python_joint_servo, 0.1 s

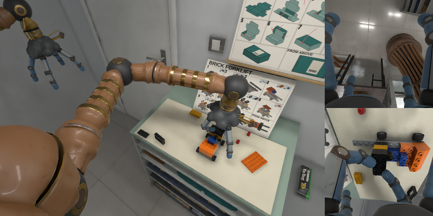R joints 18 88 93 111 100 92 -30, 312 -775 111, 14 -2 -99, 14 99 0, 25, tips 0 -22 162, 131 0 168, 0 23 163, -132 0 168. L joints 3 104 -85 64 -80 101 -28, 745 -119 335, 0 0 -100, 0 -100 0, 195, tips 0 110 179, 110 0 179, 0 -110 179, -110 0 179. Torso joints 309. Base. Camera -73 -448 748, 69 -14 -71, -29 -95 -9
right.servo_j([0.314, 1.541, 1.624, 1.929, 1.743, 1.601, -0.529])
right.gripper.move(0.025)
right.move_thumb(0.000, -0.022, 0.162)
right.move_index(0.131, 0.000, 0.168)
right.move_middle(0.000, 0.023, 0.163)
right.move_ring(-0.132, 0.000, 0.168)
left.servo_j([0.053, 1.814, -1.482, 1.113, -1.391, 1.755, -0.483])
left.gripper.move(0.195)
left.move_thumb(0.000, 0.110, 0.179)
left.move_index(0.110, 0.000, 0.179)
left.move_middle(0.000, -0.110, 0.179)
left.move_ring(-0.110, 0.000, 0.179)
torso.move(0.309)
base.move(0.000, 0.000, 0.000)

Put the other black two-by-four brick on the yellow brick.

right.servo_j([0.316, 1.531, 1.638, 1.922, 1.754, 1.593, -0.527])
right.gripper.move(0.011)
right.move_thumb(0.000, -0.020, 0.162)
right.move_middle(0.000, 0.019, 0.161)
right.move_ring(-0.132, 0.000, 0.169)
left.servo_j([0.048, 1.814, -1.483, 1.107, -1.392, 1.756, -0.485])
